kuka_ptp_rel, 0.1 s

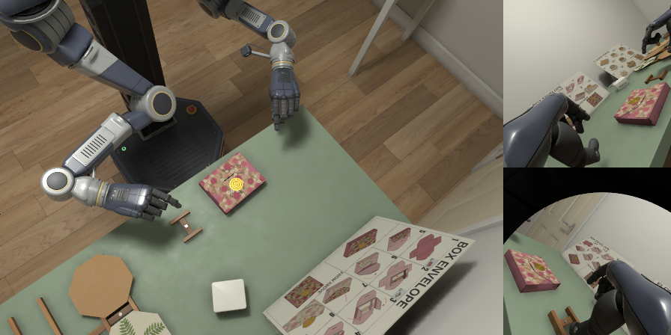R joints -34 41 98 103 35 -115 -92, 467 -204 102, 44 43 -79, 56 56 61, 47, tips 15 4 125, 15 89 126, 6 43 74, -10 40 66, -22 39 59. L joints -45 -23 59 116 78 -50 -59, 436 179 102, 51 -36 -78, -64 45 -62, 27, tips 18 -26 118, 16 -80 129, 4 -56 110, -11 -44 98, -22 -36 79. Torso joints 561. Base. Camera 753 -239 985, -25 29 -92, 60 80 8

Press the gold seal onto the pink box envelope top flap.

L: GRIP(96.0)
L: SET_thumb({thumb_x 0.0, thumb_y 1.2, thumb_z -0.1})
L: SET_index({index_x 1.3, index_y -4.8, index_z -1.1})
L: SET_middle({middle_x 0.9, middle_y -1.6, middle_z 0.4})
L: SET_ring({ring_x -1.1, ring_y -4.6, ring_z -0.1})
L: SET_little({little_x -0.5, little_y -20.4, little_z -6.0})
